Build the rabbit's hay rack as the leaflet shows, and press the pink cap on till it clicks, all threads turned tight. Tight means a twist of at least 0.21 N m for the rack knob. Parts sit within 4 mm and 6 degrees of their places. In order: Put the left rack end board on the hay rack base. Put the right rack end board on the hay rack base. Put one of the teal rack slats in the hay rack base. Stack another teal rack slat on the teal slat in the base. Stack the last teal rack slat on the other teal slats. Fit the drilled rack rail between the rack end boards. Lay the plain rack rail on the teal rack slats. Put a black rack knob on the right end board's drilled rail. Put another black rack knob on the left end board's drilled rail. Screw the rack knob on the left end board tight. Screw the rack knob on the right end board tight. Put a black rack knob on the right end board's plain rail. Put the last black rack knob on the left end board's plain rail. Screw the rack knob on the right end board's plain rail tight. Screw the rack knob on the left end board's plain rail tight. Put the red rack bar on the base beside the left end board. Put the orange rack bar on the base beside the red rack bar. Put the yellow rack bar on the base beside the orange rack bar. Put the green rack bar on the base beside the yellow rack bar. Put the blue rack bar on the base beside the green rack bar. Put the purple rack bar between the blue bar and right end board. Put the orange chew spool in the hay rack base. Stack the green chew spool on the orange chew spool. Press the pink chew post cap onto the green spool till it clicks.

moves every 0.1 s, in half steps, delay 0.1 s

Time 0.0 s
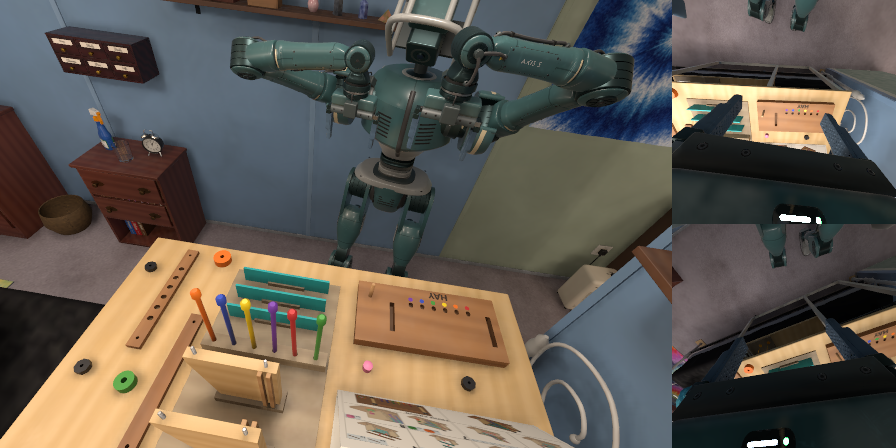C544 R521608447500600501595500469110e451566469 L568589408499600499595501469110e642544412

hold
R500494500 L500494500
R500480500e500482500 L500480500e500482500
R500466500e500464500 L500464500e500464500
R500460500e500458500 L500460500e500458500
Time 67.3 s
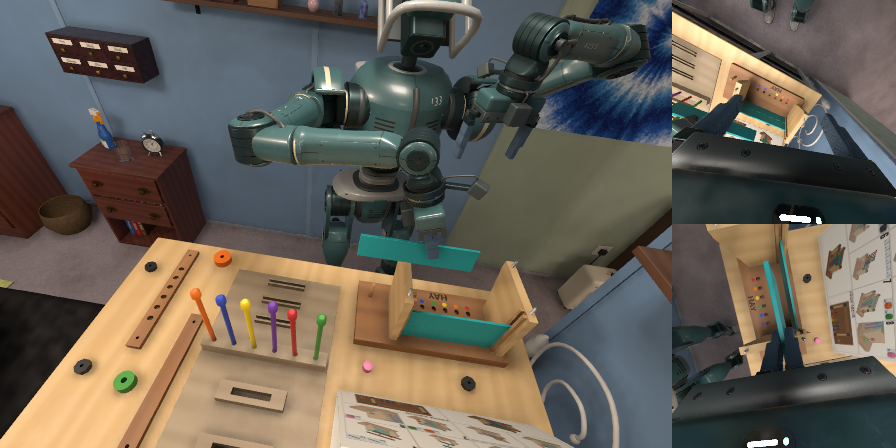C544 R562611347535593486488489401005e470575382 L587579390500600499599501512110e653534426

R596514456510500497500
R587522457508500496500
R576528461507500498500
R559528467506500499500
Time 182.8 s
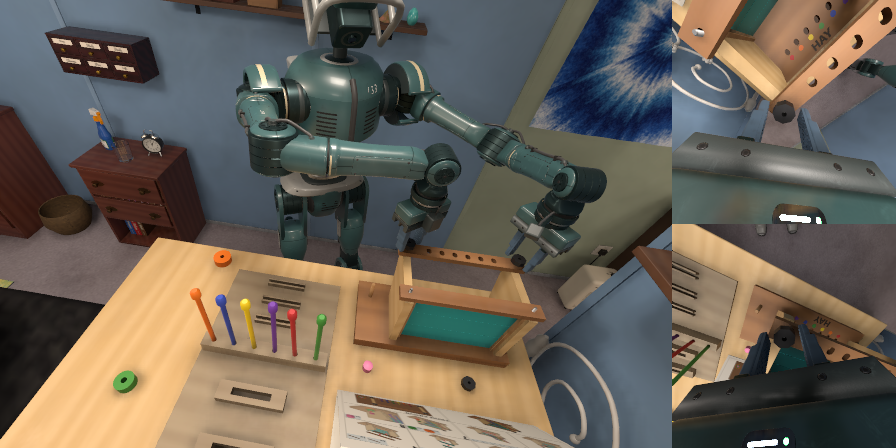C544 R554629370499600503582499558041e480574373 L618628362500600501449500586041e620595433

R500500500501452498500 L498502499500452500500
R500500500500480500500 L501500498500480500500
R500500500500496500500 L500500500
L500500500500500500500
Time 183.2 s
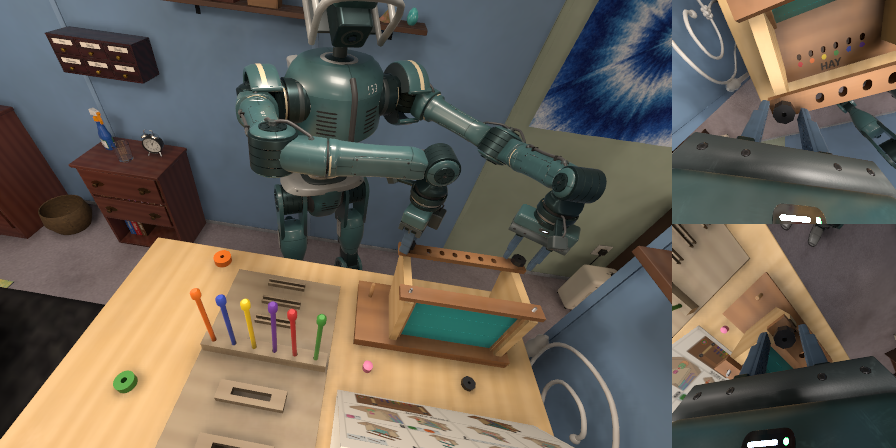C544 R554629370498600503553499585041e480574373 L618628361500600501420500560041e620595433

hold
hold
hold
R500500500500500500460 L500498500500500500460
hold
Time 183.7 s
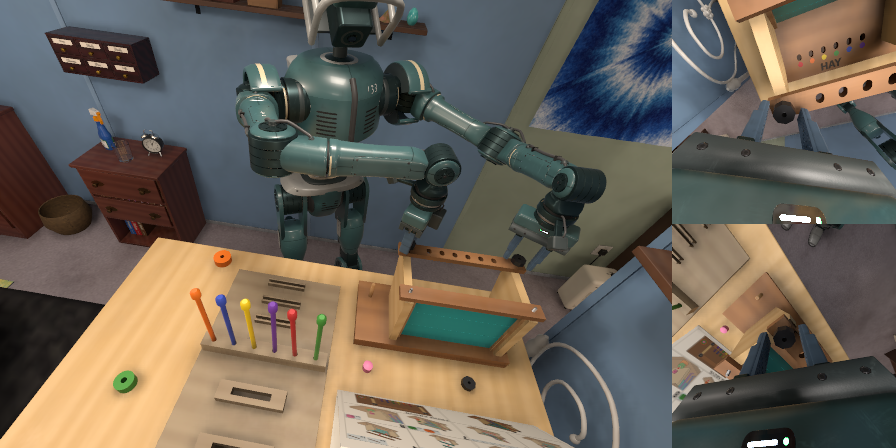C544 R554628370499600503553498585041e480574373 L618628361500600501420500560041e620595433

L500500500
hold
hold
hold
R500500500500504500500 L500500500500504500500
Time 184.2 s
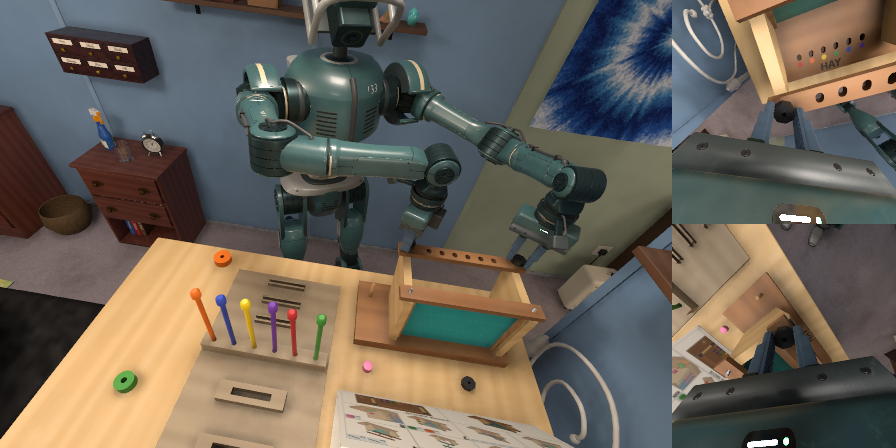C544 R554628370499600503553498585027e480574373 L618628362500600501420500560027e620595433

R500500500500524500500 L500500500500524500500
R500500500500548500500 L500502500500548500500
R500500500499576502500 L500502500500578500500
R501500498499600502500 L500502500500600500500
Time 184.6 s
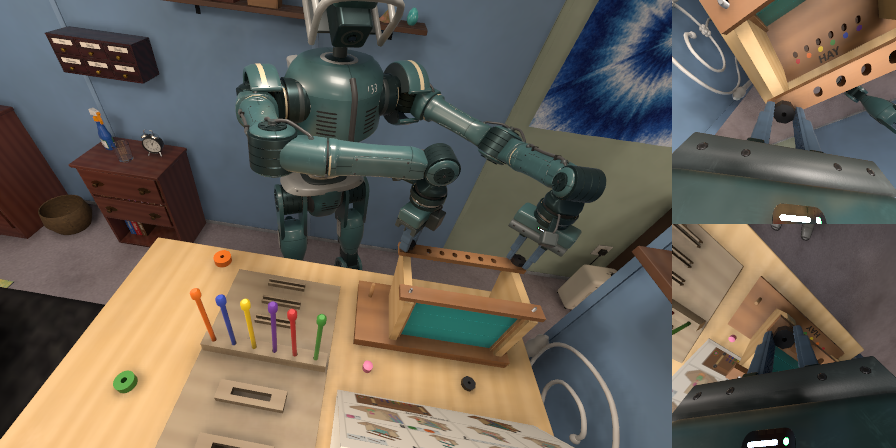C544 R554628370499600503574499568027e480574373 L618628362501600500438500579027e620594433

R503500500500608500500 L500502500500608500500
R501500498499610502500 L500500500500612500500e506488502
R501500498500610503500 L502500501502610501500
R501500498502612501500 L502500501502610501500
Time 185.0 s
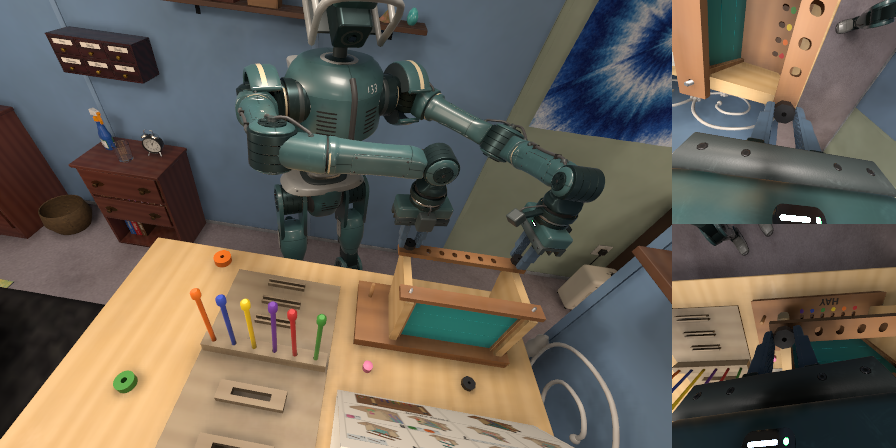C544 R555628370500600503600500504027e480573373 L618628361501600500506500600027e621593434

R500500497500610503500e502482504 L500500500500610500500
R500500497500612503500 L500500500501612498500
R498502499502612501500 L500500500501612498500
R498502499502610501500 L500500500501610498500e503488502
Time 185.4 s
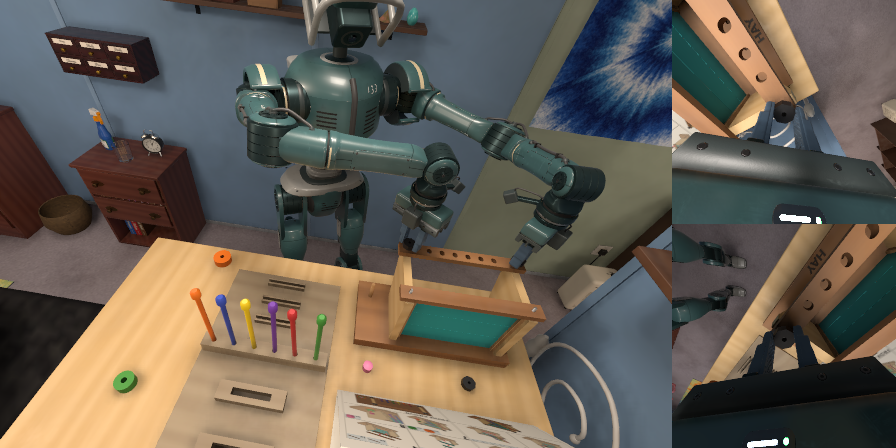C544 R555628370501600502568500427027e480570374 L618628361500600499579500562027e622592434

R498500499502610501500 L500500500501610498500
R498500499500610503500 L500500500501610498500
R498500499502610501500 L503500500501610498500
R498500499502612501500 L503500500501612498500
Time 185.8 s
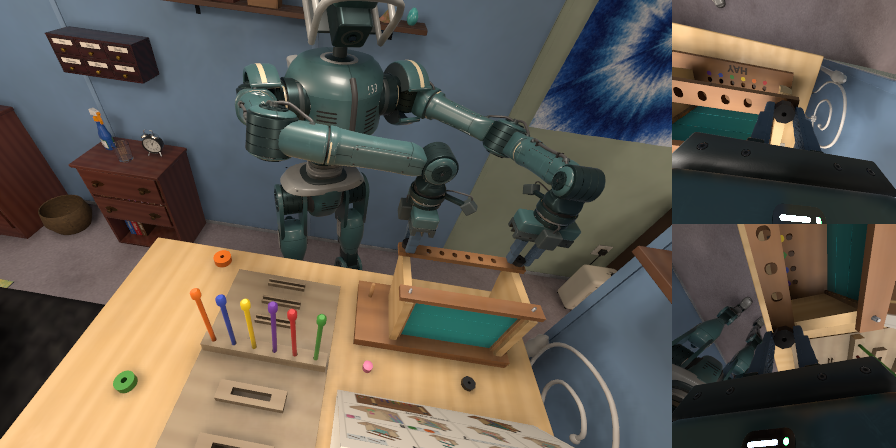C544 R555628369501600500491500400027e479567374 L618628361500600499599500483027e622590435

R498500499502610501500e507480508 L500500500501610498500
R498500499502610501500 L500500500501612498500
R497500500502610501500 L500500500501612498500e500492500
R499500502502610501500 L500500500501610498500
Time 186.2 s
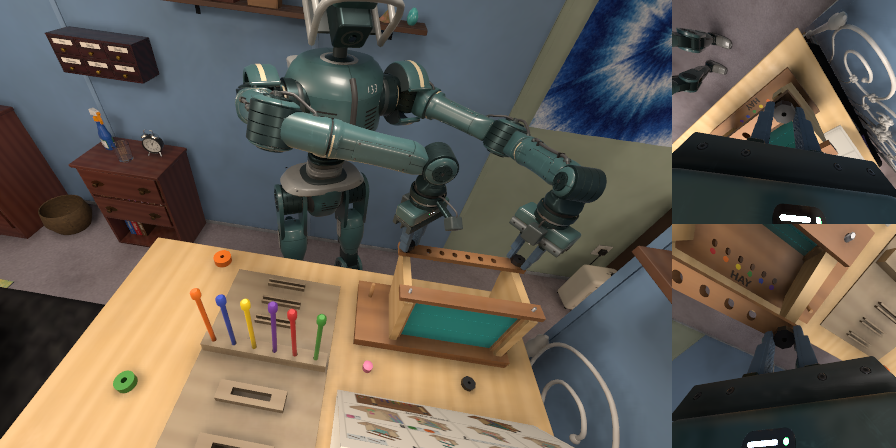C544 R555628369500600499414500449027e480563376 L618628361499600500542500409027e622590435

R499500502502612501500 L502500501500610500500
R500498500502612501500 L502500501500612500500
R499498502502610501500 L500500500498612499500e503490502
R499498502500610500500 L500500500498610499500
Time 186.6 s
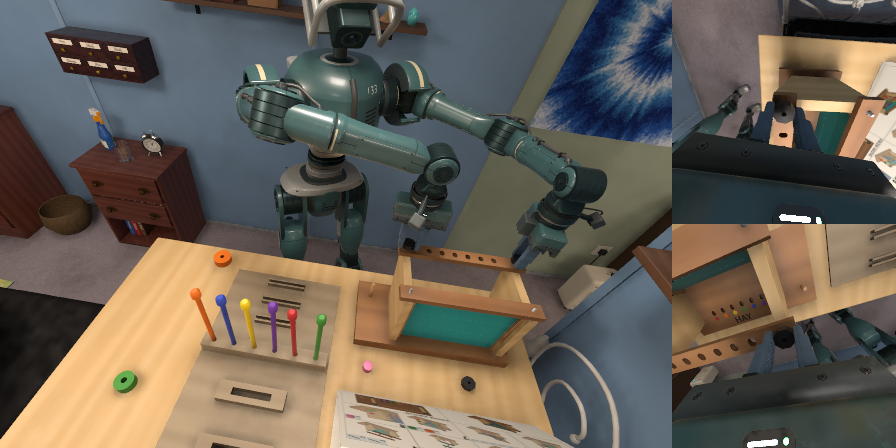C544 R554629369499600500405499531027e482560377 L618628362499600500460500408027e622589435

R499500502500610500500 L500500500500612500500
R500500503500606500500 L500500500500608500500
R499498502500588500500e509478512 L500500500500588500500
R500498500502562501500 L500500500500562500500
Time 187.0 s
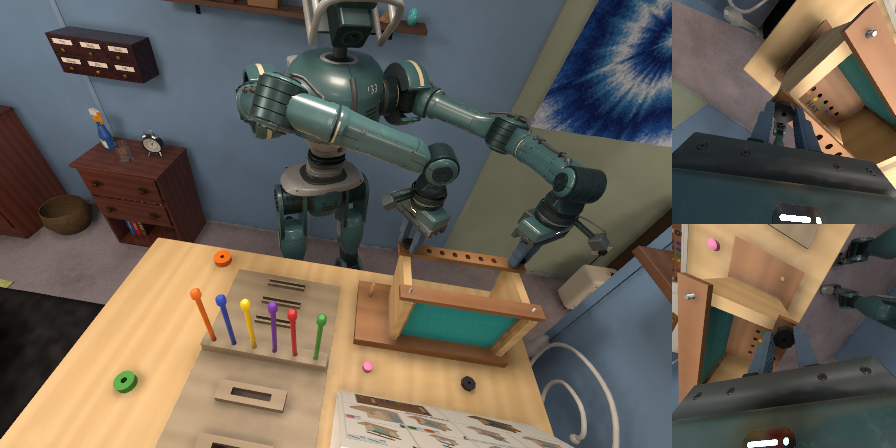C544 R554629370498600501457499590027e483556379 L618628361500600500406500466027e622587435

R500498500500532500500 L500500500500532500500
R500500500500510500500 L500500500500510500500
hold
hold
